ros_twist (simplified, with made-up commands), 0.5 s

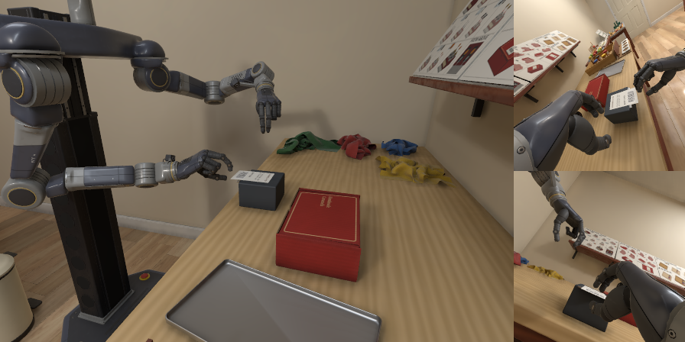R 425 38 81, 82 34 -47, 50 0 87, 25, tips 15 27 125, 24 67 125, 6 67 125, -10 41 66, -22 39 60. L 505 192 188, 10 -24 -97, -37 89 -26, 43, tips 15 -18 124, 24 -76 125, 6 -76 125, -10 -40 66, -22 -39 60. Base. Camera 749 -715 378, -27 90 -34, 96 28 -1

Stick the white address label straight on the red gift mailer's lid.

right_twist: {linear: {x: 0.062, y: -0.001, z: -0.003}, angular: {x: 0.00, y: 0.00, z: 0.00}}
right_gripper: {position: 0.025}
right_thumb: {thumb_x: 0.000, thumb_y: 0.000, thumb_z: 0.000}
right_index: {index_x: 0.000, index_y: 0.000, index_z: 0.000}
right_middle: {middle_x: 0.000, middle_y: 0.000, middle_z: 0.000}
right_ring: {ring_x: 0.000, ring_y: 0.000, ring_z: 0.000}
right_little: {little_x: 0.000, little_y: 0.000, little_z: 0.000}
left_twist: {linear: {x: 0.001, y: 0.000, z: 0.000}, angular: {x: 0.00, y: 0.00, z: 0.00}}
left_gripper: {position: 0.043}
left_thumb: {thumb_x: 0.000, thumb_y: 0.000, thumb_z: 0.000}
left_index: {index_x: 0.000, index_y: 0.000, index_z: 0.000}
left_middle: {middle_x: 0.000, middle_y: 0.000, middle_z: 0.000}
left_ring: {ring_x: 0.000, ring_y: 0.000, ring_z: 0.000}
left_little: {little_x: 0.000, little_y: 0.000, little_z: 0.000}
cmd_vel: {linear: {x: 0.000, y: 0.000}, angular: {z: 0.000}}
